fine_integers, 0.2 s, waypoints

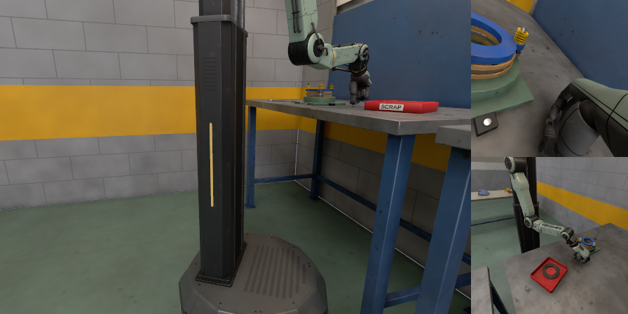R 394 492 864, 2 4 -100, 44 89 4, 3, tips 23 39 128, 24 70 130, 8 53 83, -13 49 74. Base. Camera 151 -890 942, -24 94 -26, 97 25 1
39382,49211,86413,7157,30489,646,339,2255,3894,12776,2450,7017,13012,837,5269,8320,-1349,4895,7440,0,0,0

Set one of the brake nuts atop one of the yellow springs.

38614,50124,89670,4965,30958,535,0,2339,4560,12542,2549,6370,12777,838,5271,7777,-1349,5010,6998,-8,-1,-3
